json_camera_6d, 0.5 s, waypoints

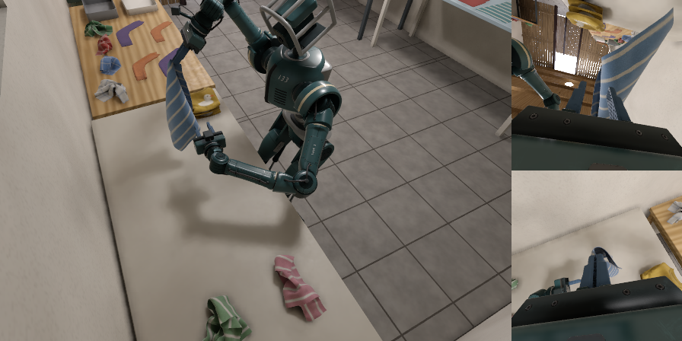R -273 -382 1054, -65 63 43, -31 -73 61, 2. L -206 -168 1184, -38 -68 62, -92 29 -25, 38. Base. Camera 1879, 1 -64 -77
{"right": {"position": [-0.273, -0.382, 1.054], "rotation": [-0.698, -0.261, -0.667, -0.306, -0.733, 0.607], "gripper": 0.002}, "left": {"position": [-0.206, -0.168, 1.184], "rotation": [0.013, 0.670, 0.742, -0.924, 0.291, -0.247], "gripper": 0.038}, "base": [0.000, 0.000, 0.000]}

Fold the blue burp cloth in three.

{"right": {"position": [-0.276, -0.382, 1.054], "rotation": [-0.663, -0.193, -0.723, -0.425, -0.698, 0.576], "gripper": 0.001}, "left": {"position": [-0.220, -0.174, 1.194], "rotation": [-0.013, 0.638, 0.770, -0.943, 0.248, -0.222], "gripper": 0.036}, "base": [0.000, 0.000, 0.000]}
